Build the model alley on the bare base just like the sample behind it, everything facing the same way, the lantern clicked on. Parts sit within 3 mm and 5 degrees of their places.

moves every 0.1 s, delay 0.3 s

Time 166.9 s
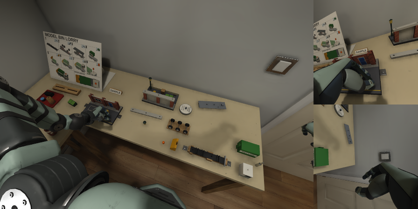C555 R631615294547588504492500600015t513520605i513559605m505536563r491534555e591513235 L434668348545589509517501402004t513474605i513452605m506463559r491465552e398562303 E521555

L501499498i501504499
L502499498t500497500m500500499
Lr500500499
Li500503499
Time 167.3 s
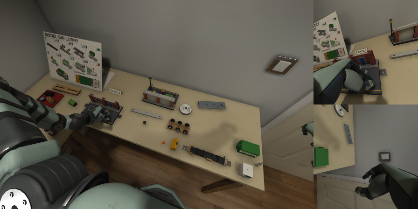C555 R631615294547588504492500600015t513520605i513559605m505536563r491534555e591513235 L434668348545589509517501402003t513473604i513451605m506463560r492466553e398562303 E521555

Lt501498499i500502499
Lm500500501
L500499499500500502500i500501500r500500501
L501500499500500504500
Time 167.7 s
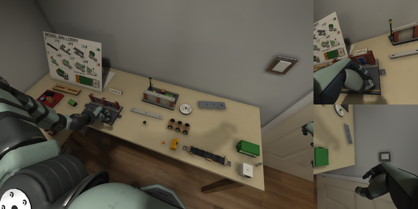C555 R631615294547588504492500600015t513520605i513559605m505536563r491534555e591513235 L435668348545589509517501402003t513473605i513452605m506463559r492466552e398562303 E521555

L502500499499501506500t500495499i501505499
L503500499499501506500m500500499r500499499
L502500500499500506500t500497500i501504499
L502500499498500507500i500503499
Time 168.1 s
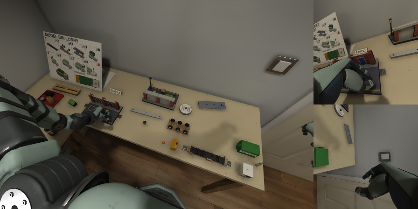C555 R631615294547588504492500600015t513520605i513559605m505536563r491534555e591513235 L435668348541591509517501401004t513473604i513451606m506463560r492466553e400561305 E521555

L502499499498500507500t500498499i500502499e508493506
L502497500499500506500t500498499r500501501
L501497499499500504500m499500501
L501498499i500501500
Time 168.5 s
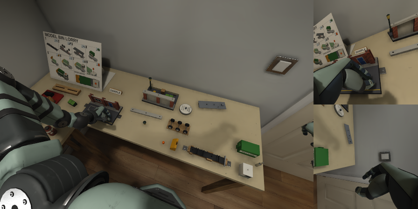C555 R631615294547588504492500600015t513520605i513559605m505536563r491534555e591513235 L436668348532595506516500401003t513473605i513452605m506463559r491465552e403559307 E521555

L501500499500500501500t500496499i500502499
Lt501495499i501504499
L500500499t501496499m500500499r500499499
Lt501495499i501505499
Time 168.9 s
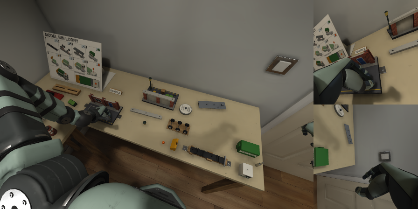C555 R631615294547588504492500600015t513520605i513559605m505536563r491534555e591513235 L436668348528596505516500401004t513473604i513451605m505463560r492466553e404558308 E521555

Lt500496499m500500498
Li500504499r500500499
Lt500498500i500503499
Li500502499
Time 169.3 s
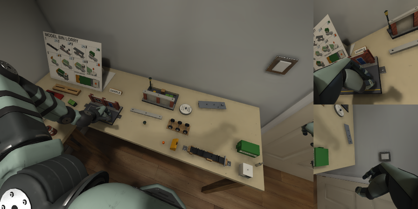C555 R631615294547588504492500600015t513520605i513559605m505536563r491534555e591513235 L436668348528596505516500401003t513473604i514452606m505463559r491465552e405558308 E521555

Lm500500501r500500501
L500501498502500500500t500498500i500501500m500500502
L501503498504500499500r500500502
L500504497504500499500
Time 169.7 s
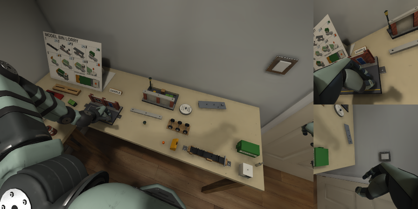C555 R631615294547588504492500600015t513520605i513559605m505536563r491534555e591513235 L436668348528596505516500401004t513474605i513452605m505463558r492466552e404558308 E521555

L499502499503500499500m500500501
L500502499
L501504499
L500505499r500501501
